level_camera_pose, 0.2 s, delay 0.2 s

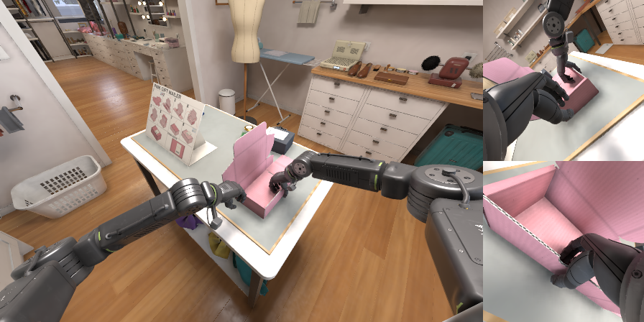R 153 576 435, 15 98 -13, -73 20 65, 33, tips 13 15 104, 18 60 104, 3 61 105, -10 57 102, -23 59 91. L -12 487 326, 19 97 16, -72 25 -65, 15, tips 12 -24 104, 18 -54 105, 3 -50 105, -11 -52 102, -23 -54 92. Base. Head 0 43. Camera 1403, 0 68 74, 100 0 0
R538644359515598487427520565033t500500500i500500500m500500500r500500500l500500500 L497622332519597516428525435015t500500500i500500500m500500500r500500500l500500500 B500500500 E500500

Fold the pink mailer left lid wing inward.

R538645358516598486427521565034t500501500i500502501m500501501 L484621332541590516420544460005t501494500i500505500m500502500r500504500l500504500
